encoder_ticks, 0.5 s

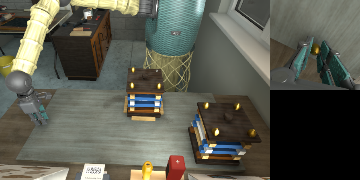R joints 119 52 27 71 -57 -61 -107, 811 -652 875, 1 0 -100, 96 30 1, 21. Torso joints 644. Base. Camera 1261 -151 1514, -74 -8 -67, -11 99 0
3397,2639,2353,2852,1405,1356,828,21,644,0,0,2048

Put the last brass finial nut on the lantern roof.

3536,2660,2339,3000,1348,1303,849,1,643,0,0,2048
